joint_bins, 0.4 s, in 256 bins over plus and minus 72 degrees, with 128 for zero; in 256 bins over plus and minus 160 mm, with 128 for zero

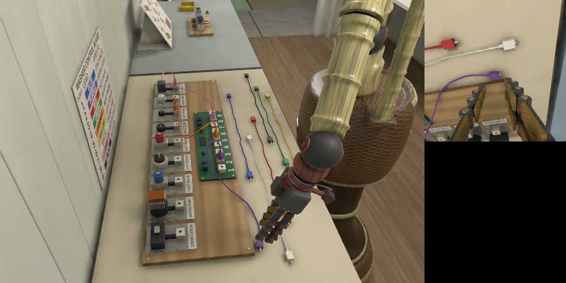R joints -72 20 49 68 -30 39 91, 310 596 79, 34 2 -94, -8 100 0, 36. Torso joints 275. Base. Camera 349 1179 807, 13 -78 -62, -99 -15 -1

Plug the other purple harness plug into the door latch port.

128 130 129 127 127 126 130 70 128 128 128 128
